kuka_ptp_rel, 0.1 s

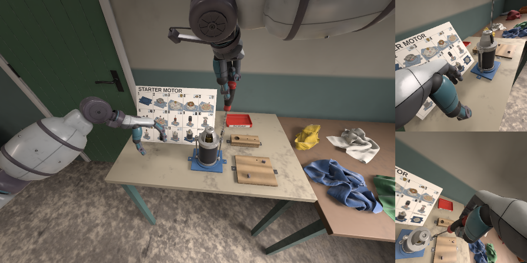R joints 145 29 -105 117 78 -99 102, 647 -53 383, -1 -18 -98, 92 -38 6, 11, tips 22 37 152, 23 82 155, 9 55 79. L joints 49 56 -22 116 80 -70 5, 618 245 126, -18 -25 -95, -81 58 0, 84, tips 22 -6 153, 34 -110 155, 9 -110 154. Torso joints 466. Base. Camera 205 8 611, 73 7 -69, 9 -100 0

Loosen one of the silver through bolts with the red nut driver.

R: PTP_REL {A1 2.26, A2 -3.71, A3 -3.91, A4 -4.33, A5 7.64, A6 -1.85, A7 9.12}
R: GRIP(0.3)
L: PTP_REL {A1 -0.06, A2 0.09, A3 0.10, A4 0.06, A5 0.08, A6 0.04, A7 -0.02}
L: GRIP(84.5)
